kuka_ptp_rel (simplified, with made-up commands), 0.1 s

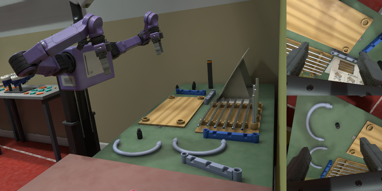R joints 114 70 94 116 -25 -126 57, 426 -263 368, 10 12 -99, -61 79 4, 94. L joints 114 70 95 119 -26 -135 120, 423 281 367, 15 5 -99, -31 95 0, 94. Torso joints 829. Base. Camera 1162 -1149 543, -52 81 -27, 86 50 -12

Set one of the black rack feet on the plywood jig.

R: PTP_REL {A1 0.03, A2 0.24, A3 -0.02, A4 -0.12, A5 0.06, A6 -0.16, A7 -0.25}
